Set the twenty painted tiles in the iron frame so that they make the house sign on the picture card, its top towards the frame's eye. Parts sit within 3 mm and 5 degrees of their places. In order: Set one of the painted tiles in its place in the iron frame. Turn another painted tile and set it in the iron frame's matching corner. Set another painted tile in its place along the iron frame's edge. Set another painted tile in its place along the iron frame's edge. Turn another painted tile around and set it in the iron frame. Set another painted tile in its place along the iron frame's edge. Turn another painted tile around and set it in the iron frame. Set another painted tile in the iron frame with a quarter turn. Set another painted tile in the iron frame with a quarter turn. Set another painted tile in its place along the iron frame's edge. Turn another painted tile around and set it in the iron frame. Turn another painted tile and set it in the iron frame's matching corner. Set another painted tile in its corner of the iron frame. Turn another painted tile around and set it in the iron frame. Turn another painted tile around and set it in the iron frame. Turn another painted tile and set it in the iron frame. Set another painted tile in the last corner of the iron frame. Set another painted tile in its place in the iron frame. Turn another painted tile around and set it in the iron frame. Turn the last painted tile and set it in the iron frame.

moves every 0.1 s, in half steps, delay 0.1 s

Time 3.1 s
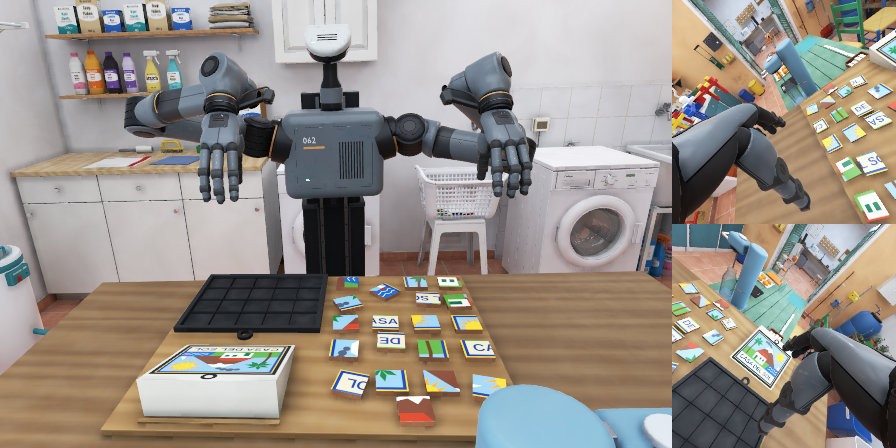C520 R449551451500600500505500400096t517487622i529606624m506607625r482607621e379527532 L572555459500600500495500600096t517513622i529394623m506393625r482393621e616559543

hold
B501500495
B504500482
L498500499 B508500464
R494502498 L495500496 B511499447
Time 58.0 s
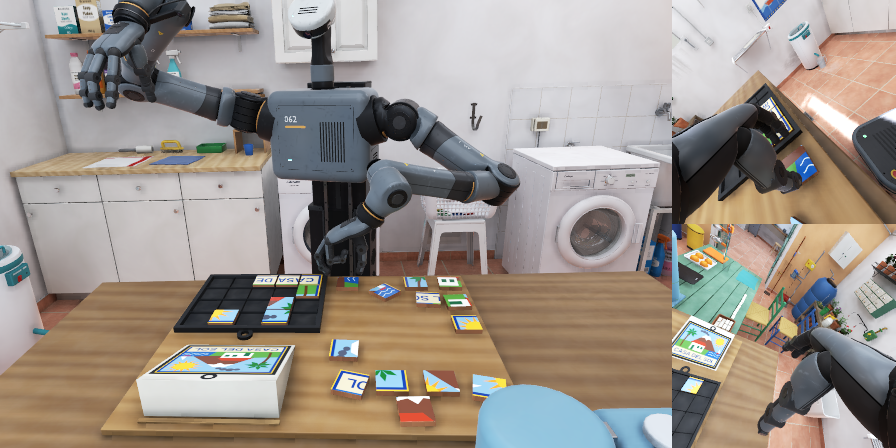C520 R405510460500600500471500404096t517487622i529606623m506607625r482607621e369505553 L501610483499600501599501489057t516490623i527417625m506417624r487460567e594582531

L503512500e491516516
R498500499 L500506500500500500500
hold
hold
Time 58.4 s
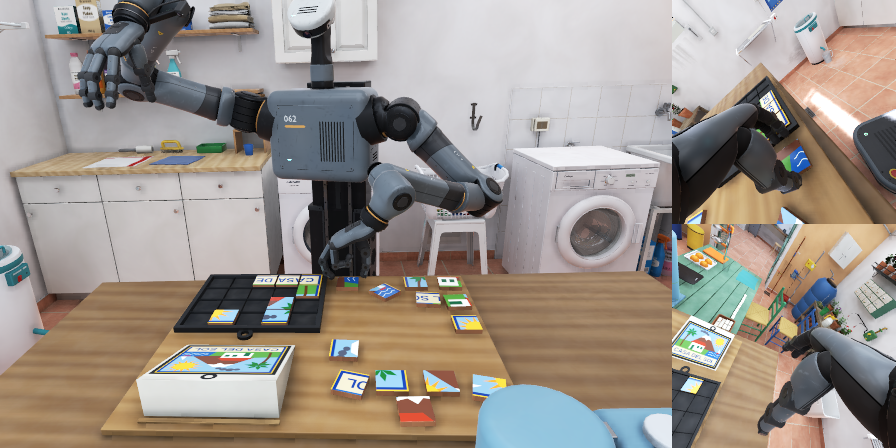C520 R404510460500600500471500404096t517487622i529606623m506607625r482607621e369505553 L502612483500600500600501492057t516490623i527417625m506417624r487460567e592584533

L499500502
hold
L498502499
L498510496
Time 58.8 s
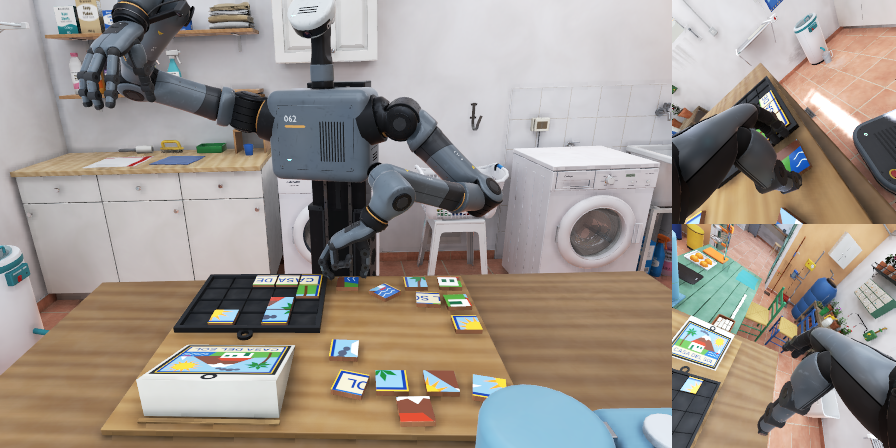C520 R404510460500600500471500404096t517487622i529606623m506607625r482607621e369505553 L502612483500600500600500492057t516490623i527417625m506417624r487460567e592584533

L500520494t501498500i500502500m500502500
L500522497t501495500
L500520500t500498500
L500512500t500495500i500505500m500505500
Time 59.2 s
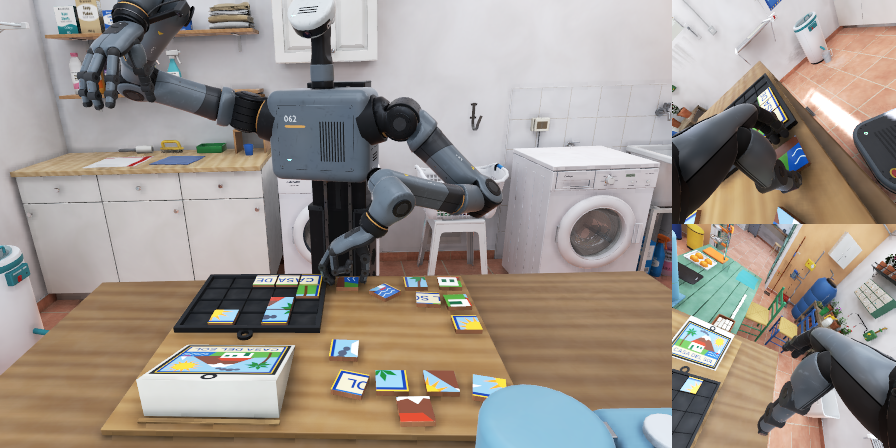C520 R404510460500600500471500404096t517487622i529606623m506607625r482607621e369505553 L502616482499600500600501492053t517488623i527418625m506418624r487460567e592585533

L500506500t500496500
R500500500 Li500505500m500505500
L500504500t500495500
L500490500t500497500i500501500m500501500
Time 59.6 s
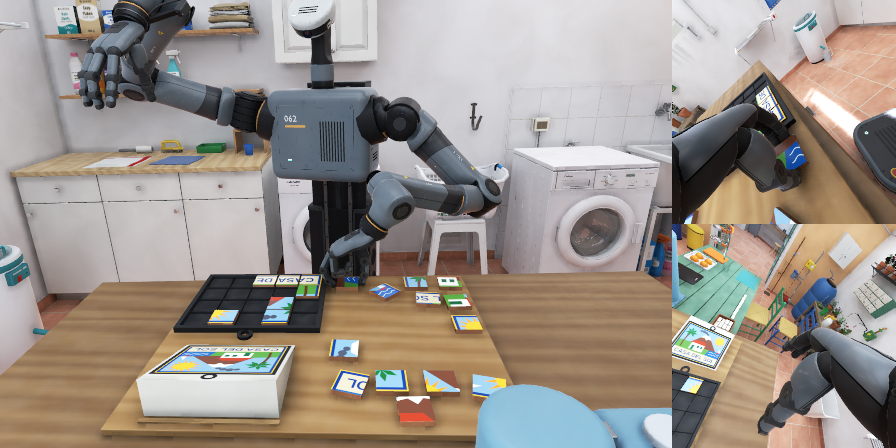C520 R404510460500600500471500404096t517487622i529606623m506607625r482607621e369505553 L502616482500600500600500492048t517487624i526423625m506423624r487460567e592585533

L497476497500498500500t501492500i500503500m500502500r500500497
L480464490500490500500t501492499m500502499
L458460484500480500500t501491499i500505499m500504499r500500497
L430470476500464500500m500505499r500500497
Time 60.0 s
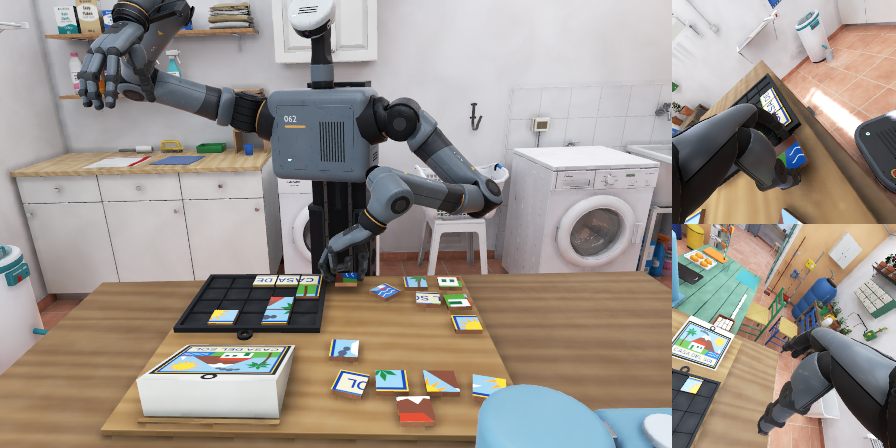C520 R404510460500600500471500404096t517487622i529606623m506607625r482607621e369505553 L499611481500600500600500497046t517485624i526422625m506422624r487460564e590586529

L407484469500450500500t500492499r500500497e429540454
L387492465500436500500r500500497e401550453
L373492466498424499500e378550454
L372494473498418499500r500499497e364542460
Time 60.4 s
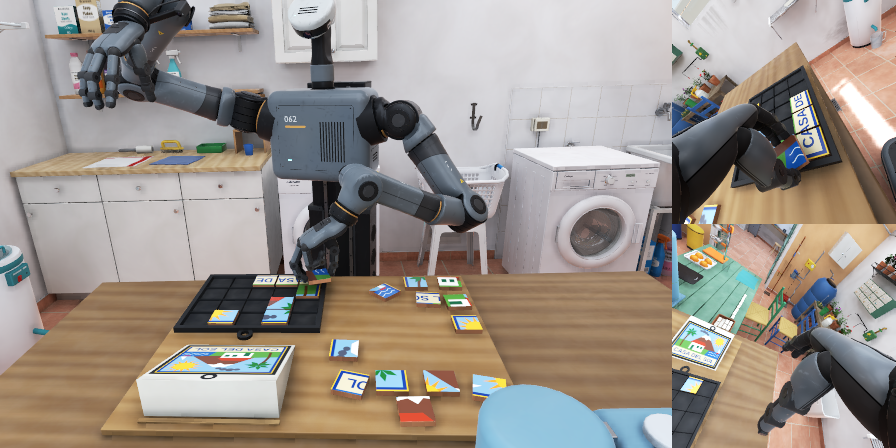C520 R404510460500600500471500404096t517487622i529606623m506607625r482607621e369505553 L478607474500600501593500537046t516486623i526423624m506423624r487460560e570595518

L380496482497418500500e361532473
L393498491497418500500
L405500499497420500500t501491499r500499498e374504483
R503500500 L422502506497428500500e403484465
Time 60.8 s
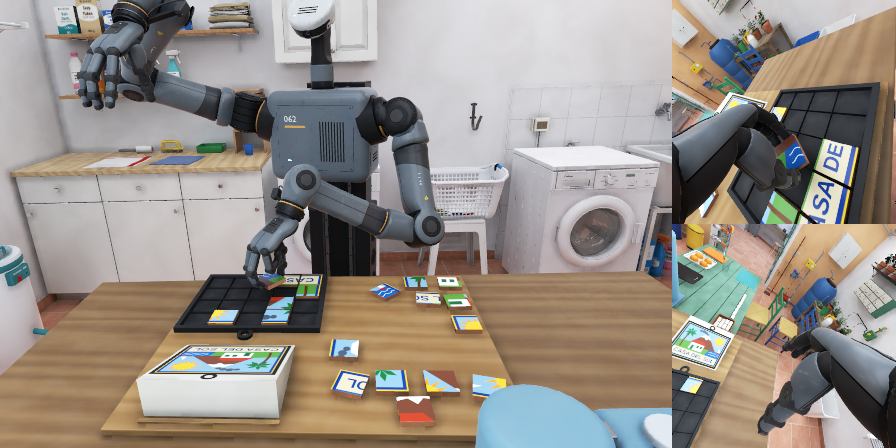C520 R404510460500600500471500404096t517487622i529606623m506607625r482607621e369505553 L454607470500600502554499584046t516486623i526423624m506423624r487459558e541600513

L440506511496436499500e421476468
L458510511497450500500e434486490
L471510512499464502500
L484514510500478500500
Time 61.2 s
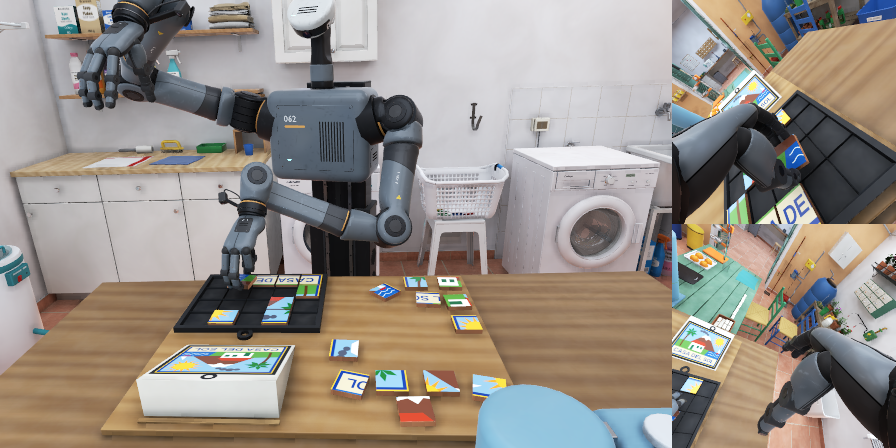C520 R404510460500600500471500404096t517487622i529606623m506607625r482607621e369505553 L442608472500600500513500599046t517486623i526423624m506423624r487458556e526597510

L492516503500488500500
L497512500
hold
hold
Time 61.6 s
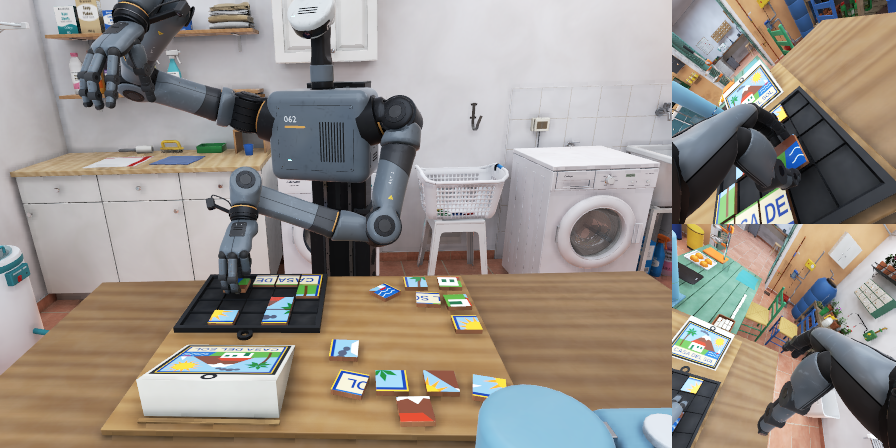C520 R404510460500600500471500404096t517487622i529606623m506607625r482607621e369505553 L440611472500600500505500600046t517486623i526423624m506423624r487458556e524597511

hold
R499500502
hold
hold
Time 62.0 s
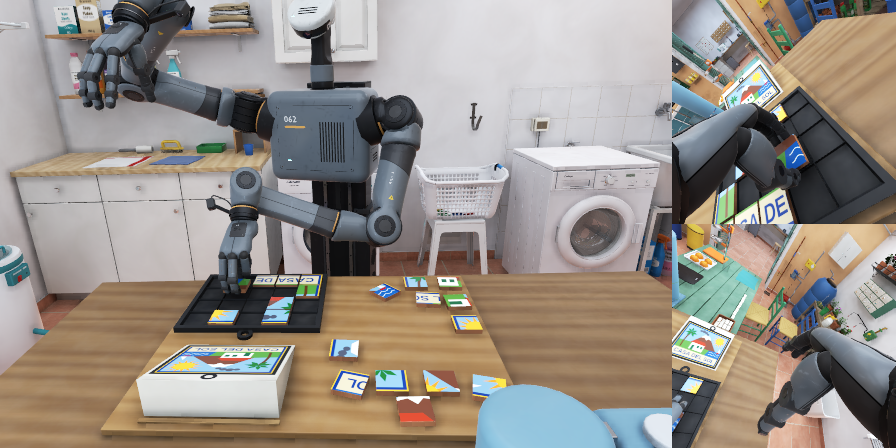C520 R404510460500600500471500404096t517487622i529606623m506607625r482607621e369505553 L440611472500600500505500600046t517486623i526423624m506423624r487458556e524597511

hold
L500504497501498498500
L498508496
L500512497500498500500
L500516500t501493500i500503500m500503500r500499500
